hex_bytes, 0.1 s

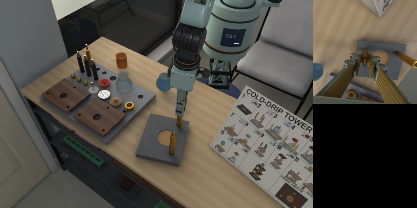R 107 810 709, -1 100 0, -29 0 -96, 20. Base. Camera 1774, 1 74 67, 100 -1 0

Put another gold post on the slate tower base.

8048088027FD8009FAFFF800800800
